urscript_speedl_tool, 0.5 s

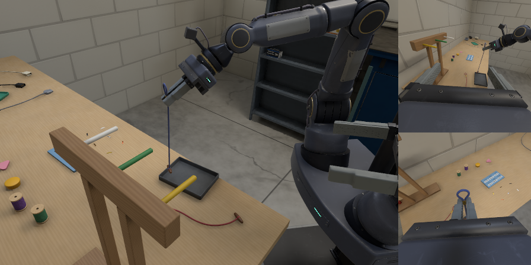R -70 329 617, -74 61 -27, -34 0 94, 7. L 213 245 320, -90 16 41, 42 -1 91, 110. Camera 600, 1 57 82, 100 -3 0

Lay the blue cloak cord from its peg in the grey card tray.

speedl(in_tool([-0.032, -0.003, 0.019, 0.00, -0.03, 0.00]), a=5) # right
rq_move(255) # right
speedl(in_tool([0.000, 0.001, 0.000, 0.00, 0.00, 0.00]), a=5) # left
rq_move(0) # left
